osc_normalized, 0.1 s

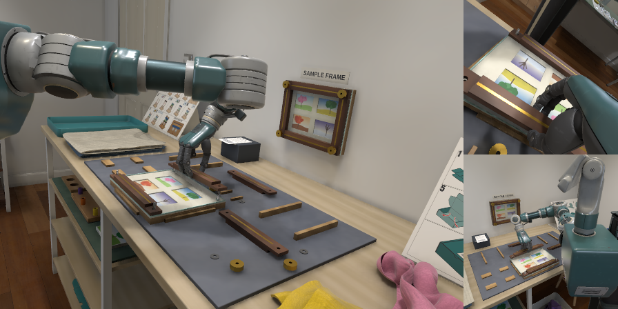R 299 -417 869, -5 -4 -100, -58 81 -1, 25, tips 15 26 124, 24 66 125, 7 66 125, -10 41 57, -21 38 54. Base. Camera -624 -460 1188, 96 -6 -27, -3 -99 10

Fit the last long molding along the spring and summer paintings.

[0.000, 0.000, 0.000, 0.000, 0.000, 0.000, 0.79, 0.000, 0.000, 0.000, 0.000, 0.000, 0.000, 0.000, 0.000, 0.000, 0.000, 0.000, 0.000, 0.000, 0.000, 0.000, 0.000, 0.000, 0.000]
